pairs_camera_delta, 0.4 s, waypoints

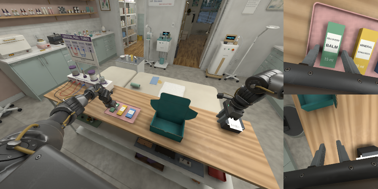R 462 142 599, -16 70 69, 39 -60 70, 30. L -265 126 945, 11 58 81, 92 25 -30, 59. Base. Camera 734, 0 -76 -65

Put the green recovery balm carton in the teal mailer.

R: position x=+0 y=+0 z=-1 | L: position x=-1 y=+1 z=+1 rotation rx=+0.0 ry=-0.4 rz=+0.4 grip=-23 | base forward=+0 left=+0 turn_left=+0.0
